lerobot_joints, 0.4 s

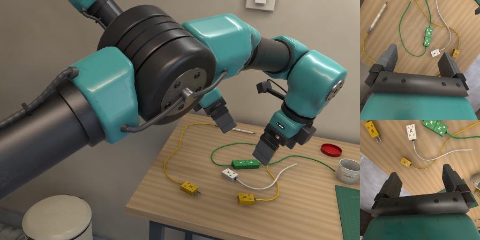R joints -11 64 47 -3 73 -89, 809 -105 131, -5 29 -96, 98 20 1, 94. L joints -12 49 96 -72 11 53, 792 64 136, 55 -22 -81, -38 -92 -1, 94. Camera 247 -541 537, 50 73 -46, 84 -54 6
{"right_j1.pos": -10.9, "right_j2.pos": 63.9, "right_j3.pos": 47.0, "right_j4.pos": -2.8, "right_j5.pos": 72.7, "right_j6.pos": -89.1, "right_grip.pos": 100, "left_j1.pos": -12.4, "left_j2.pos": 48.6, "left_j3.pos": 96.1, "left_j4.pos": -72.1, "left_j5.pos": 11.2, "left_j6.pos": 52.6, "left_grip.pos": 100}

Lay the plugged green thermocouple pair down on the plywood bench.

{"done": true}
